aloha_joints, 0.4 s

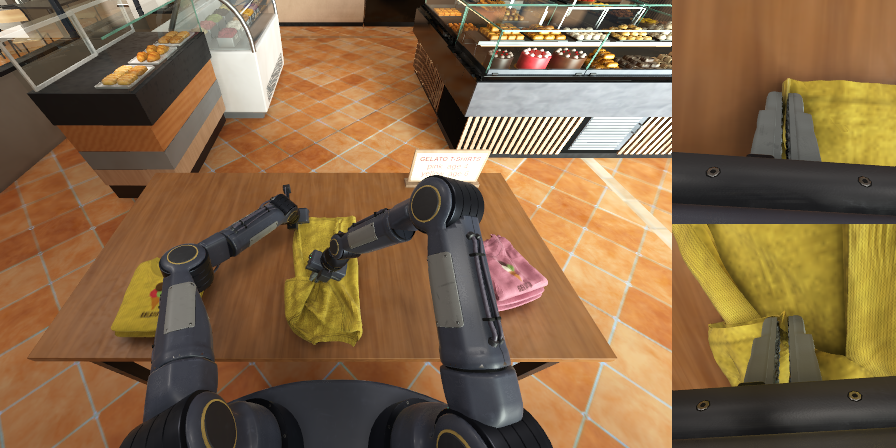R joints -13 68 6 89 -8 15 30, 498 68 820, 10 43 -90, -14 -89 -44, 7. L joints 24 92 63 54 -111 50 43, 743 144 817, 52 -7 -85, 0 -100 8, 3. Torso joints 581. Base. Head 0 49. Camera 52 1 1593, 66 0 -75, 0 -100 0
[0.416, 1.602, 1.099, 0.944, -1.932, 0.864, 0.745, 0.03, -0.219, 1.194, 0.107, 1.561, -0.133, 0.270, 0.529, 0.06, 0.581, 0.000, 0.000, 0.000, 0.000, 0.850]

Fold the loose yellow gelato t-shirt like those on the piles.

[0.410, 1.604, 1.094, 0.945, -1.935, 0.866, 0.754, 0.01, -0.110, 1.196, 0.195, 1.589, -0.141, 0.229, 0.457, 0.05, 0.581, 0.000, 0.000, 0.000, 0.002, 0.850]
